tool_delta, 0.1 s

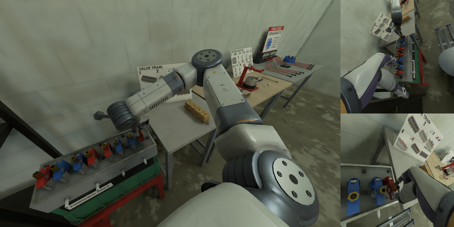R -154 429 371, 0 100 -1, 10 1 99, 11, tips 15 28 124, 16 64 125, 7 45 63, -10 43 56, -22 42 51. L -449 229 9, 0 100 1, -50 1 -87, 96, tips 15 12 123, 21 -106 124, 4 -106 125, -13 -107 122, -28 -104 102. Base. Head -40 40. Camera 549, 0 64 76, 100 0 0

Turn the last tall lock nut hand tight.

R499500500500500449501t500499500i500500500r500500500l501499500 L501500500500500500500 B500500500
